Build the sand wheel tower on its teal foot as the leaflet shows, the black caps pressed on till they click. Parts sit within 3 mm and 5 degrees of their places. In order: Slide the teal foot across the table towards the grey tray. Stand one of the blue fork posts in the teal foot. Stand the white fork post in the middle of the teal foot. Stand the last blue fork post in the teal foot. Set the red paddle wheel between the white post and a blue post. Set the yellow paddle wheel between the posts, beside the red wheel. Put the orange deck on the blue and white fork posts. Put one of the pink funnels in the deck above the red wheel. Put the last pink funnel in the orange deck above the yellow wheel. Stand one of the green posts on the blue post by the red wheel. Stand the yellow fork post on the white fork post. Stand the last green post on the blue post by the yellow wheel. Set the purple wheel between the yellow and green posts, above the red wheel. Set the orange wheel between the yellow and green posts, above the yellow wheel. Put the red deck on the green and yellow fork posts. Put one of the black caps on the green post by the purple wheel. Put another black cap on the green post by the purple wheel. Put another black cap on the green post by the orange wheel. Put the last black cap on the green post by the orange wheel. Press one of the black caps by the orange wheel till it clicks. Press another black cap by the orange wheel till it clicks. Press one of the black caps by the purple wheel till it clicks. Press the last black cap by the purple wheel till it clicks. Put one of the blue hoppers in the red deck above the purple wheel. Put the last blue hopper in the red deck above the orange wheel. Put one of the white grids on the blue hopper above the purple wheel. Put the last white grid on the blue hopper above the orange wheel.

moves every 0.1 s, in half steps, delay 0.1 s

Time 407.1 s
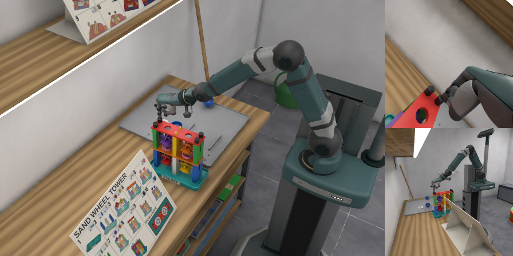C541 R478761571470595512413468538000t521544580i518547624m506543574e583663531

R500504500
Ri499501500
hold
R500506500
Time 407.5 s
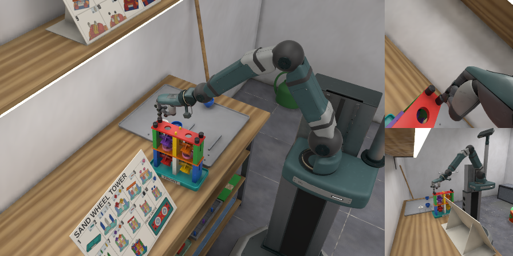C541 R478761571470595512413468538000t521544580i517547624m506543574e583663531

R498518501
R498530501
R500538500i499503501
R500544500i499501501
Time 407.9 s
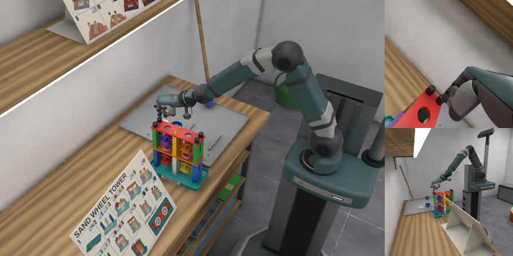C541 R478761572468594513414466538000t521544580i517547624m506543574e582664532

R500546500i499501500
R500546500i500497499
Ri501494498
R500540500498500492500i501490498
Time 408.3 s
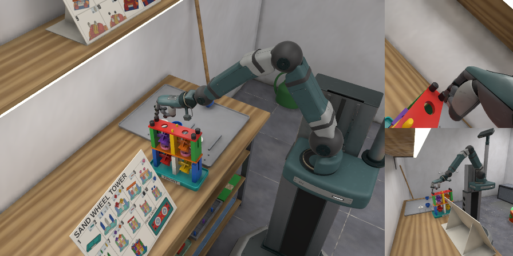C541 R478762572467593513415464537000t521544580i515561628m506543574e581665532

R502528499i502487497
R504510499i502483496
R504494499i503483496
R502486499i502487496
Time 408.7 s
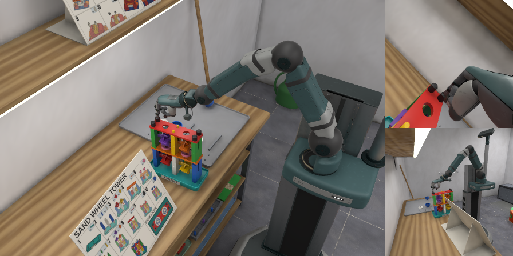C541 R479761571468594513414466537000t521544580i517549625m506543574e582664531

R501488502i502491496
R501494502i500498499
R500504500i499503501
R498512501i499506503
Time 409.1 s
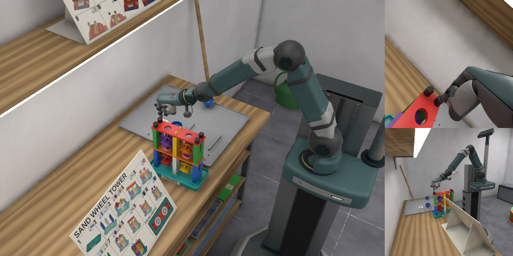C541 R479760572470594512413467538000t521544580i518544623m506543574e583663531

R500510500
Ri500501501
Ri500501500
hold
